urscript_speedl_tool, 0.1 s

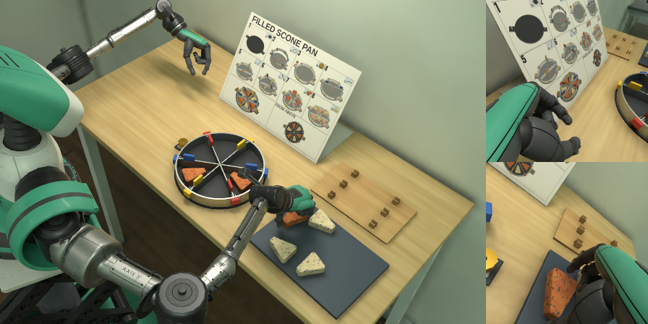R 147 1098 802, 6 100 5, 75 -8 65, 50, tips 16 1 125, 15 90 126, 7 43 74, -10 40 65, -21 39 59. L -126 1020 1298, 4 74 -68, -100 -2 -8, 9, tips 15 -30 124, 16 -64 125, 6 -43 74, -10 -40 66, -21 -39 60. Base. Camera 2002, 1 75 67, 100 -1 0

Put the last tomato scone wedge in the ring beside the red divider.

speedl(in_tool([-0.001, -0.001, 0.032, 0.00, 0.00, 0.00]), a=5) # right
rq_move(132) # right
set_thumb([0.000, 0.011, 0.000]) # right
set_index([0.000, -0.015, 0.000]) # right
set_middle([0.000, 0.000, 0.000]) # right
set_ring([0.000, 0.000, 0.000]) # right
set_little([0.000, 0.000, 0.000]) # right
speedl(in_tool([0.000, 0.000, 0.000, 0.00, 0.00, 0.00]), a=5) # left
rq_move(231) # left
set_thumb([0.000, 0.000, 0.000]) # left
set_index([0.000, 0.000, 0.000]) # left
set_middle([0.000, 0.000, 0.000]) # left
set_ring([0.000, 0.000, 0.000]) # left
set_little([0.000, 0.000, 0.000]) # left
set_base([0.000, 0.000, 0.00])
